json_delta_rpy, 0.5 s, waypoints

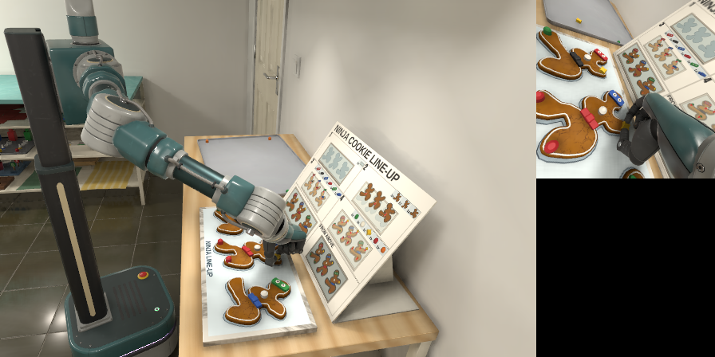R 299 -682 19, 0 1 -100, 90 45 1, 2, tips 17 34 106, 19 57 108, 6 44 67, -10 42 60, -22 41 54. Base. Camera -67 -1187 554, 48 74 -46, 85 -52 5

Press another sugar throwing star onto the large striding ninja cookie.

{"arm": {"position": {"x": 0.1, "y": 0.3, "z": 7.1}, "rotation": {"roll": 0.0, "pitch": 0.2, "yaw": 0.0}, "grip": 0.08, "thumb": {"thumb_x": 0.0, "thumb_y": -4.2, "thumb_z": 1.1}, "index": {"index_x": -0.1, "index_y": 4.1, "index_z": 0.1}, "middle": {"middle_x": 0.0, "middle_y": 0.1, "middle_z": -0.7}, "ring": {"ring_x": 0.0, "ring_y": 0.0, "ring_z": -0.6}, "little": {"little_x": 0.4, "little_y": 0.0, "little_z": 0.1}}}
